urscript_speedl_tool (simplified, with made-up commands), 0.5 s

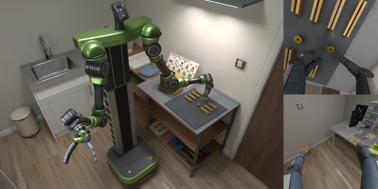R -340 873 574, 3 50 -86, -100 0 -3, 126, tips 0 -75 146, 12 74 147, -12 74 147. L 594 1247 1519, 1 100 -1, 61 0 79, 39, tips 0 29 146, 12 -28 147, -12 -27 147. Base. Camera 1331, -2 63 78, 100 4 0

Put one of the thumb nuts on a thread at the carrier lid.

right: speedl(in_tool([0.000, 0.000, 0.000, 0.00, 0.00, 0.00]), a=5)
right: rq_move(0)
right: set_thumb([0.000, 0.000, 0.000])
right: set_index([0.000, 0.000, 0.000])
right: set_middle([0.000, 0.000, 0.000])
left: speedl(in_tool([0.002, 0.000, 0.015, 0.00, 0.01, 0.01]), a=5)
left: rq_move(175)
left: set_thumb([0.000, 0.000, 0.000])
left: set_index([0.000, 0.000, 0.000])
left: set_middle([0.000, 0.000, 0.000])
set_base([0.000, 0.000, 0.000])
